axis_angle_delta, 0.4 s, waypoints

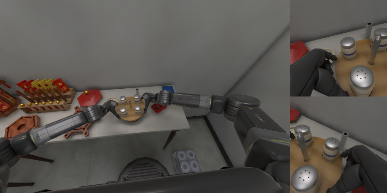R 488 -38 55, -7 40 -91, 99 16 0, 75, tips 20 -16 121, 15 104 124, 6 44 74, -10 40 66, -21 39 59. L 458 139 53, 7 -40 -91, -98 -18 0, 69, tips 16 10 124, 17 -104 124, 6 -44 75, -10 -40 66, -22 -39 60. Base. Head -6 50. Camera 74 -7 654, 63 -6 -78, -10 -99 0

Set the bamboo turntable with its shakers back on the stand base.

right position: -0.4 0.7 -1.0; rotation: 0.80 0.21 0.57 1.2; gripper: 5.4; thumb: 1.2 2.4 0.5; index: 0.6 -2.4 0.5; middle: 0.0 0.0 0.0; ring: 0.0 0.0 -0.1; little: 0.1 -0.1 -0.1
left position: -0.3 -0.7 -0.8; rotation: -0.75 -0.40 -0.52 1.3; gripper: 5.1; thumb: 1.6 -2.4 0.3; index: 0.4 2.2 0.4; middle: 0.0 0.0 0.0; ring: 0.0 0.0 0.0; little: 0.0 0.0 0.0
base: 0.0 0.0 0.0
head: 0.1 -0.1
